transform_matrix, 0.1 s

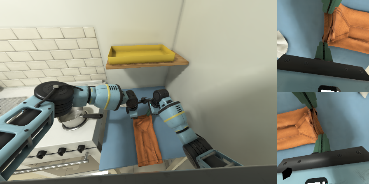R 514 -96 886, 8 29 -95, 99 10 12, 2. L 497 -1 886, 12 -11 -99, -99 -8 -11, 3. Base. Head -3 40. Camera 101 -4 1449, 76 -4 -64, -5 -100 0
right matrix: -0.129 0.988 0.085 0.514 0.953 0.100 0.285 -0.096 0.273 0.117 -0.955 0.886; gripper: 0.002
left matrix: 0.070 -0.991 0.118 0.497 -0.990 -0.084 -0.112 -0.001 0.121 -0.109 -0.987 0.886; gripper: 0.003
base: 0.000 0.000 0.000
head: -0.048 0.700

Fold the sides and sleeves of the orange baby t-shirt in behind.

right matrix: -0.136 0.985 0.110 0.496 0.954 0.100 0.284 -0.099 0.269 0.143 -0.953 0.894; gripper: 0.000
left matrix: 0.066 -0.986 0.152 0.478 -0.990 -0.084 -0.114 -0.003 0.125 -0.143 -0.982 0.894; gripper: 0.000
